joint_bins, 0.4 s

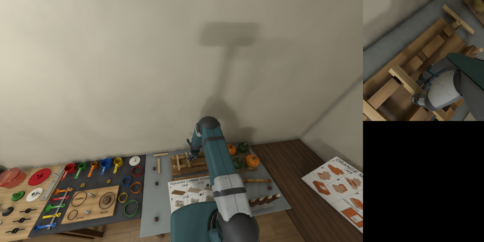R joints -3 69 94 14 84, 556 63 87, -5 60 -80, 17 -79 -59, 12, tips 15 32 125, 24 60 125, 6 58 125. Torso joints 936. Base. Camera 23 166 1033, 73 -6 -68, -8 -100 0

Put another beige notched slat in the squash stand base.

128 130 127 127 129 0 128 128 128 128 127 128 128 128 129 128 128 128 128
